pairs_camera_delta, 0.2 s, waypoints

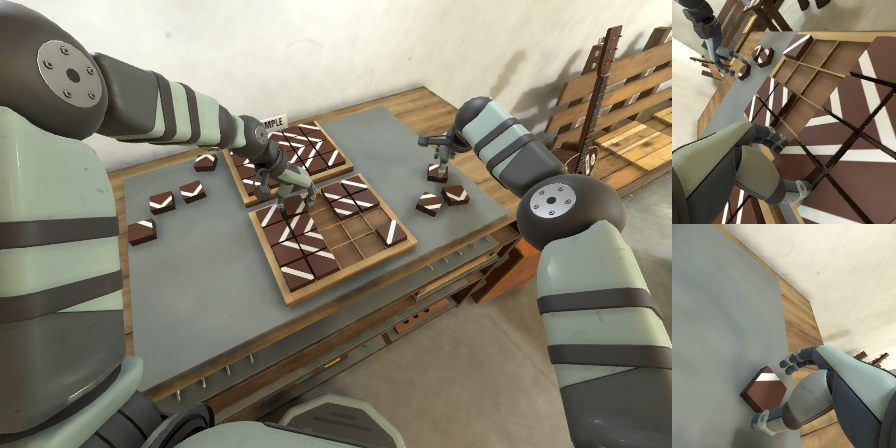R 269 -154 717, 0 63 78, 21 -76 62, 65, tips 13 0 105, 20 78 105, 5 78 105, -8 34 55. L -94 -44 631, -19 65 74, -88 21 -42, 45, tips 13 -10 104, 19 -67 105, 4 -67 105, -9 -36 47. Base. Camera 523, 0 -62 -79

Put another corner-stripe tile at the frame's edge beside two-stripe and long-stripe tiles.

R: position x=+1 y=+0 z=+1 rotation rx=+0.0 ry=+0.0 rz=+0.0 grip=+1 thumb thumb_x=+0 thumb_y=+0 thumb_z=+0 index index_x=+0 index_y=+0 index_z=+0 middle middle_x=+0 middle_y=+0 middle_z=+0 ring ring_x=+0 ring_y=+0 ring_z=+0 | L: position x=-1 y=+0 z=+2 rotation rx=-1.6 ry=+0.3 rz=-0.8 grip=-15 thumb thumb_x=+1 thumb_y=-18 thumb_z=-3 index index_x=+0 index_y=+8 index_z=-1 middle middle_x=+1 middle_y=+7 middle_z=-1 ring ring_x=+0 ring_y=+0 ring_z=+1 | base forward=+0 left=+0 turn_left=+0.0
